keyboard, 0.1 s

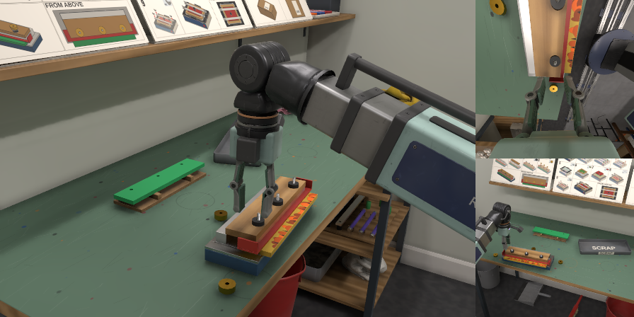R 36 352 702, -1 100 0, 93 0 -36, 35. Base. Camera 469, 1 36 93, 100 -3 0

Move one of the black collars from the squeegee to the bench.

> d3 w5 e1
